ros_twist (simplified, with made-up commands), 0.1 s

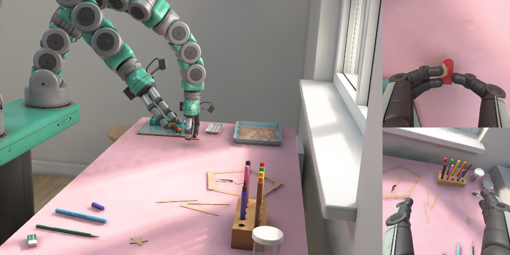R 662 -300 236, 72 -10 -69, 10 -96 24, 126, tips 0 -75 146, 12 74 147, -12 74 147. L 590 235 25, 0 0 -100, 2 -100 0, 13, tips 0 17 129, 12 -13 130, -12 -13 130. Camera 956 -1428 545, -21 94 -27, 97 22 3

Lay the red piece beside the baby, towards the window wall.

right_twist: {linear: {x: 0.000, y: 0.000, z: 0.000}, angular: {x: 0.00, y: 0.00, z: 0.00}}
right_gripper: {position: 0.126}
right_thumb: {thumb_x: 0.000, thumb_y: 0.000, thumb_z: 0.000}
right_index: {index_x: 0.000, index_y: 0.000, index_z: 0.000}
right_middle: {middle_x: 0.000, middle_y: 0.000, middle_z: 0.000}
left_twist: {linear: {x: 0.030, y: -0.030, z: 0.065}, angular: {x: 0.25, y: -0.29, z: -0.09}}
left_gripper: {position: 0.000}
left_thumb: {thumb_x: 0.000, thumb_y: 0.000, thumb_z: 0.000}
left_index: {index_x: 0.000, index_y: 0.000, index_z: 0.000}
left_middle: {middle_x: 0.000, middle_y: 0.000, middle_z: 0.000}
